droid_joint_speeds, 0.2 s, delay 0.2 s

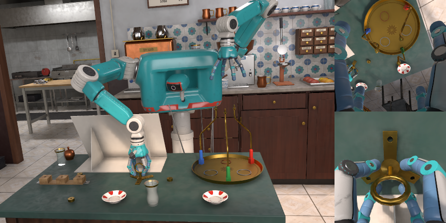R joints 79 53 -113 108 -105 49 48, 385 -253 35, 0 0 -100, -89 -46 0, 41, tips 0 -27 123, 27 0 123, 0 27 123, -27 0 123. L joints 142 57 -118 114 -43 70 151, 359 158 414, -2 0 -100, -2 100 0, 126, tips 0 73 123, 73 0 123, 0 -73 123, -73 0 123. Torso joints 486. Base. Camera 1671 -258 575, -97 11 -22, 12 99 -7

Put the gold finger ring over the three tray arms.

[-0.02, 0.00, 0.00, -0.01, -0.02, -0.01, 0.00, 0.79, 0.000, 0.022, 0.000, -0.015, 0.000, 0.000, 0.000, -0.015, 0.000, 0.019, 0.000, 0.000, 0.00, 0.00, 0.00, 0.00, 0.00, 0.00, 0.00, 0.00, 0.000, 0.000, 0.000, 0.000, 0.000, 0.000, 0.000, 0.000, 0.000, 0.000, 0.000, 0.000, 0.000, 0.000, 0.000, 0.00]
